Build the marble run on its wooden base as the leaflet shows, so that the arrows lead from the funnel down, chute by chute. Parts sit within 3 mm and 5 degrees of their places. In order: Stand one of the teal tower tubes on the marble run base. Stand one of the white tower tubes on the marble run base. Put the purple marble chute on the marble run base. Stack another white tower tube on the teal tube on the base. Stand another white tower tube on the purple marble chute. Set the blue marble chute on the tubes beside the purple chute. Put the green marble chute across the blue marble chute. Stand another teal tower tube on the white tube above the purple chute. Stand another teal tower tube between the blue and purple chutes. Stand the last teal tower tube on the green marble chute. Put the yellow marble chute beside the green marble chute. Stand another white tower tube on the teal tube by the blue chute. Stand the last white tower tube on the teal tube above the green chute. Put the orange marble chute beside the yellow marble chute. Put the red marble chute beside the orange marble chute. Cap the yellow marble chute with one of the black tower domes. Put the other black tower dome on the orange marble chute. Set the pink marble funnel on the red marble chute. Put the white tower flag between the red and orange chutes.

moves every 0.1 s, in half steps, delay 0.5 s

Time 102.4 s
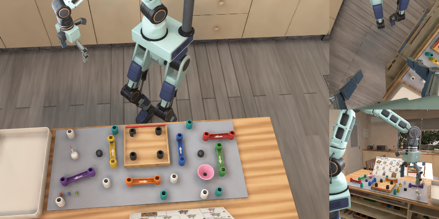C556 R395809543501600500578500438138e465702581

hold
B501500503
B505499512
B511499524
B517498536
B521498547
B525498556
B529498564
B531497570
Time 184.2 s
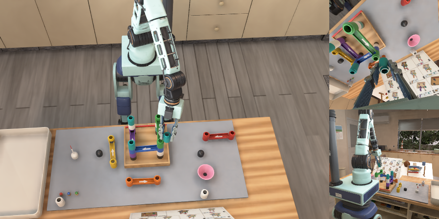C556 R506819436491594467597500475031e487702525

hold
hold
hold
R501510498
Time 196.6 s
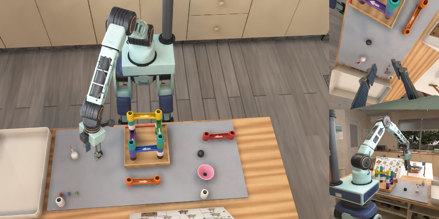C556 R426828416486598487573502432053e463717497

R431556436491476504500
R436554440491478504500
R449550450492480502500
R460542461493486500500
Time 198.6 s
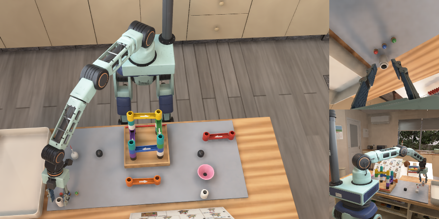C556 R390867379491594468597501475053e432772477

hold
R500500500500500500460
R500500500500500500460
R500500500500500500460
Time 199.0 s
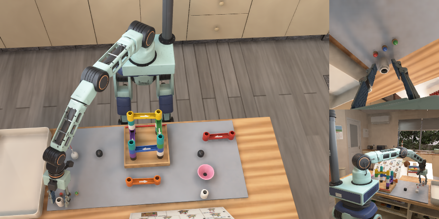C556 R390870379491594468597501475053e432774476

R500500500500500500460
R500500500500500500468
hold
hold
hold
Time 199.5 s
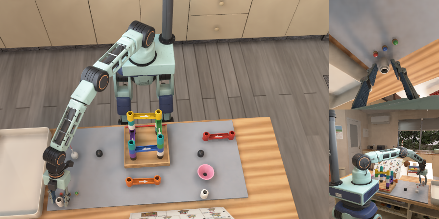C556 R390870379491594468597501475043e432774476

R502486501
R507458504
R520436513
R542426528
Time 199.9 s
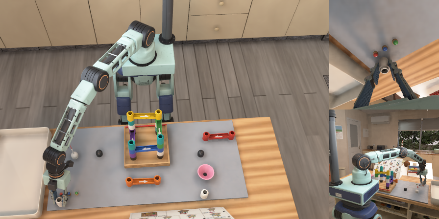C556 R390870379491594468597501475031e432774476

R561428542
R573432550
R578438553
R581442552
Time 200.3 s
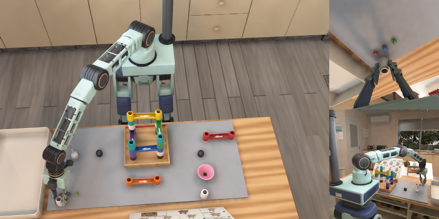C556 R391866380491594468597501475031e433770477

R581446555
R585450557
R585452557
R585454557
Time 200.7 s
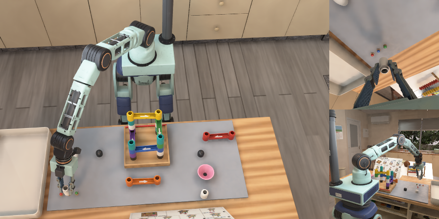C556 R402851388490594467597501475031e439745483

R586456558
R586458558
R586460558
R589464557
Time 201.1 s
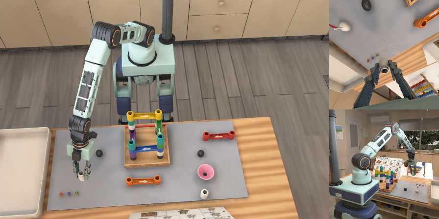C556 R420839400490594467597501474031e450725493

R589466557501498498500
R586470558
R576478552
R562488540503500499500
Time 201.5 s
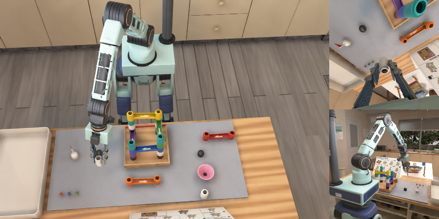C556 R438829413490594467597501474031e462712505

R548498529
R534508521
R519512514
hold
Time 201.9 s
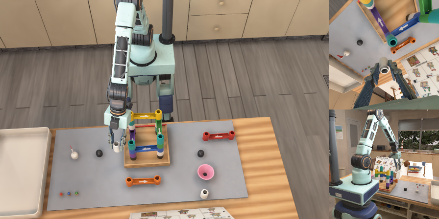C556 R457822427491594467597501475031e472703519

hold
hold
hold
hold
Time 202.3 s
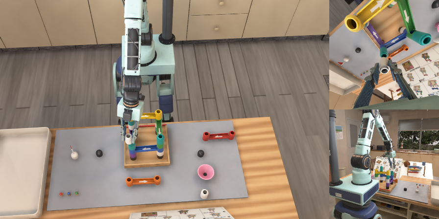C556 R467821434491594468597501475031e476701526

R503510499
R503520499
R501524498
R501520498
R500514500
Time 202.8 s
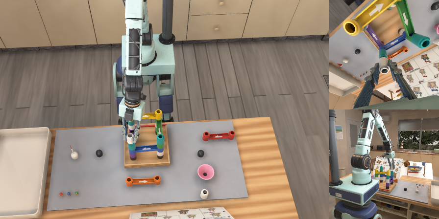C556 R468822435491594468597501475031e476701526

R500510500
hold
hold
R500504500500500500513
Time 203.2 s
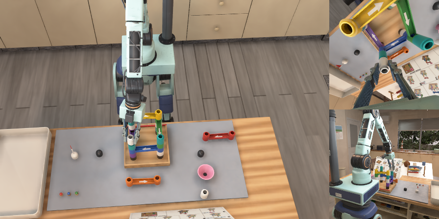C556 R469825435491594468597501475031e476701523

hold
hold
hold
hold
